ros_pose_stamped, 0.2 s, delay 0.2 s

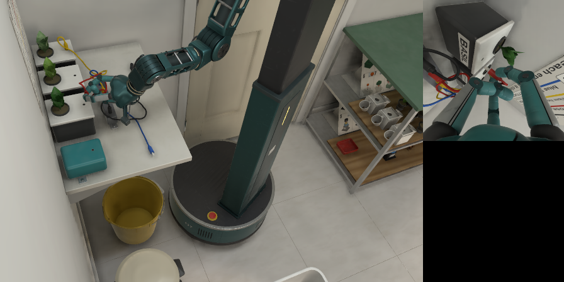R 283 490 142, 79 49 -37, 29 24 93, 19, tips 0 27 115, 11 7 150, -12 7 150. Base. Camera -451 998 1060, 30 -54 -79, -78 -61 12
pose: {position: {x: 0.2829, y: 0.4902, z: 0.1423}, orientation: {x: 0.384, y: 0.733, z: 0.482, w: 0.288}}
gripper: {position: 0.0191}
thumb: {thumb_x: 0.0000, thumb_y: 0.0270, thumb_z: 0.1150}
index: {index_x: 0.0114, index_y: 0.0066, index_z: 0.1502}
middle: {middle_x: -0.0116, middle_y: 0.0067, middle_z: 0.1496}
base: {forward: 0.0000, left: 0.0000, turn_left: 0.000}

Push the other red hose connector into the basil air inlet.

pose: {position: {x: 0.2909, y: 0.5003, z: 0.1392}, orientation: {x: 0.382, y: 0.739, z: 0.471, w: 0.293}}
gripper: {position: 0.0045}
thumb: {thumb_x: 0.0000, thumb_y: 0.0269, thumb_z: 0.1151}
index: {index_x: -0.0055, index_y: -0.0031, index_z: 0.1391}
middle: {middle_x: 0.0054, middle_y: -0.0030, middle_z: 0.1386}
base: {forward: -0.0001, left: 0.0000, turn_left: 0.000}
